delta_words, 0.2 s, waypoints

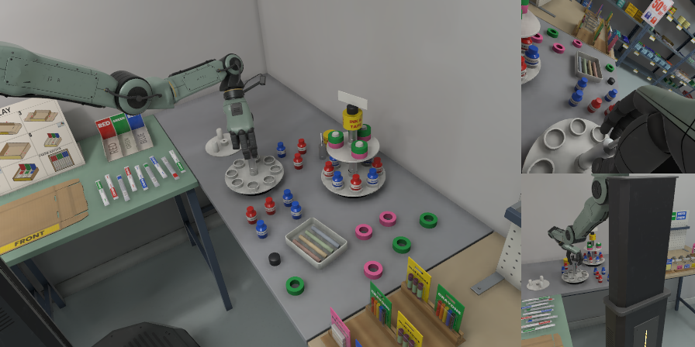R -143 756 1088, 0 100 0, 9 0 -100, 37, tips 19 28 149, 30 84 150, 8 85 150, -13 48 80. Base. Camera 893, -9 62 78, 99 14 0

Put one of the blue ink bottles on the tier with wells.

R right 2 up 23 near 1 tipaway 0 open 6t500497500i500503500m500503500r500500499 B500500500
